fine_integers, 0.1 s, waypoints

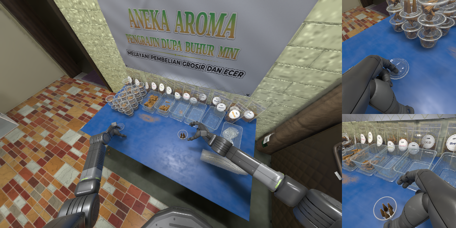R 646 -19 387, 9 69 -72, 99 -12 0, 84, tips 15 -2 124, 24 96 125, 6 96 125, -10 40 66, -21 39 60. L 639 464 310, 29 -31 -91, -65 -75 5, 54, tips 15 1 124, 15 -94 126, 6 -43 74, -10 -40 66, -22 -39 59. Camera 323 14 1027, 57 13 -81, 13 -99 -7
64617,-1911,38683,-18920,-16736,-7720,8380,1499,-244,12440,2356,9629,12522,597,9642,12533,-1003,3999,6615,-2141,3908,5973,63915,46414,31030,27129,-9975,5770,5446,1521,69,12449,1465,-9407,12561,615,-4347,7400,-987,-3999,6568,-2164,-3932,5932

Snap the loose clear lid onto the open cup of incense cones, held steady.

64633,-1903,38649,-18942,-16821,-7547,8391,1516,-320,12458,2349,9678,12560,597,9646,12529,-1020,3993,6617,-2108,3884,6032,63186,45905,31018,27032,-10083,5694,5458,1525,90,12445,1432,-9187,12590,616,-4347,7409,-991,-3999,6570,-2144,-3934,5944
